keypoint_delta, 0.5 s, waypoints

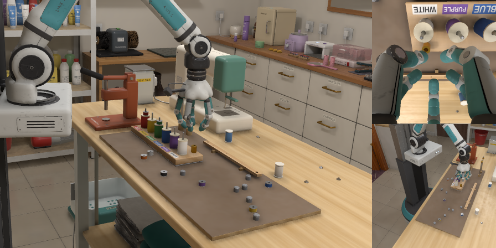R 53 487 1518, 2 100 1, 43 -2 90, 41, tips 0 -28 147, 27 -9 147, 17 23 147, -17 23 147, -27 -9 147. Camera 1410, 2 31 95, 100 -5 0

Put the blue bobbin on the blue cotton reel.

R642546370497500494501501502t500499500i500500500m500500500r499501500l500500500
